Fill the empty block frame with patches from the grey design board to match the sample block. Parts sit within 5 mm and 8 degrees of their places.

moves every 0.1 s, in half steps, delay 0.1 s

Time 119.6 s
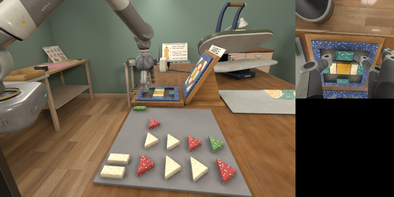C521 R493567475500600501513499599052t500461676i530611667m500536678r470611668e444447405

hold
R500502500m500496499
R499506502t500503500r500501499
R499512502i500501499r500502499
R500514500t500502500i500502498m500497500r500503498
R500516500i500503498r500503498
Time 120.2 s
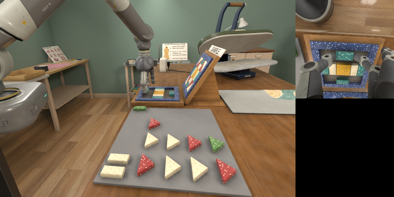C521 R493569475500600500513499599052t500461676i530611667m500536678r470612667e445448406

R500514500i500503498
R498510499500502500500r500502498
R498506499i500502499
R500502500500500500500r500502499
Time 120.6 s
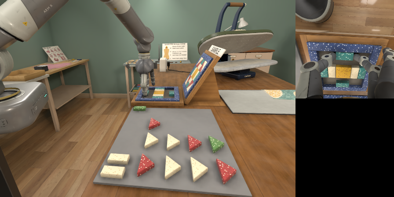C521 R493572475500600500514500599052t500461676i530615665m500537678r470614665e445449407

Ri500501499
hold
Rr500502498
Rt500502500m500498500
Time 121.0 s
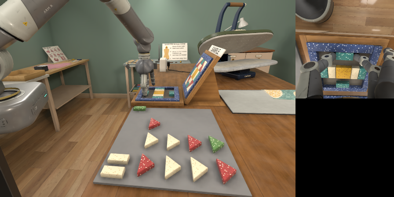C521 R493572475500600500514500599052t500461676i530616664m500537678r470617664e445449407

Rt500501500m500499500r500501499
Rt500499500m500501500r500499501
Rt500498500i500500501m500502500
Rt500496500m500504500r500499501
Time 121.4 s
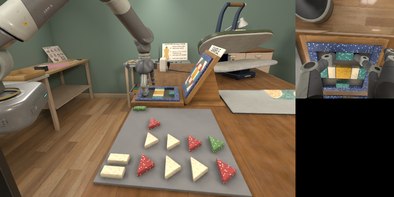C521 R493572475500600500514500599054t500460676i530617664m500538678r470617663e445449407

Rm500503500
hold
Rm500502500
R500498500
R500490500i500500499
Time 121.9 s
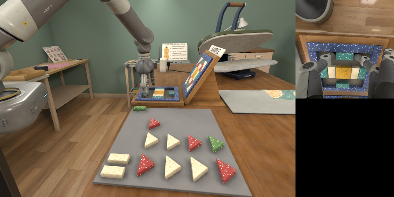C521 R493572475500600500514500599060t500457676i530616664m500541678r470617664e445449407

R499478497i500503497r500503498
R498468493500502500500i500506495m500499500r500505496
R498462485500506500500i500507494r500505495
R496464465500512500500i500506495r500505496
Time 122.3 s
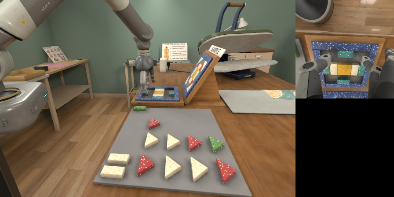C521 R492565474501600501516499599060t500457676i530621660m500541678r470620661e443445404

R494472446500518500500r500504496
R490484426499526502500
R488494410499530502500i500501499r500505496
R486500399499534502500r500503497
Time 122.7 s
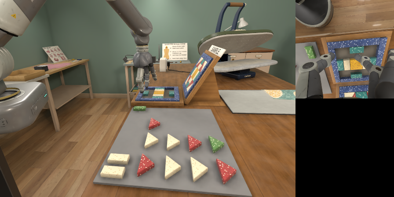C521 R490561458501600501534499594060t500457676i530624657m500540678r470621660e437437396

R485500395498536499500r500504496
R485500395498536499500r500502498
R484500397499536502500
R487500395499536502500
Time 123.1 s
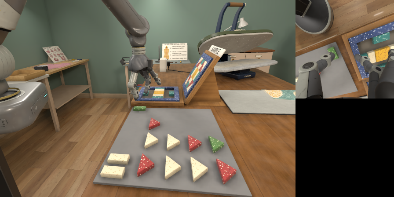C521 R487561435501600501558499581060t500457676i530624657m500540678r470625657e428429386

R488500393499536502500
R485500395499536502500
R485500395497536501500
R485498395497536501500
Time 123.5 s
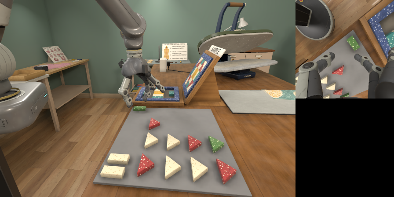C521 R484562411500600500579500562060t500457676i530624657m500540678r470625656e420424379

R485500395500536500500
R485500395500536500500
R485500395497536501500
R487500395497536501500
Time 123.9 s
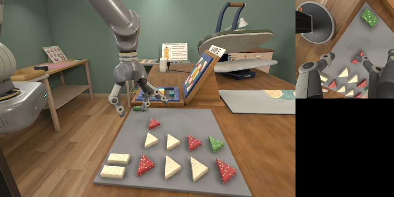C521 R480561388500600500593500537060t500457676i530624657m500540678r470625656e413421373

R487500395500536500500
R485504395500536500500
R485510395497536501500
R487516402497534501500
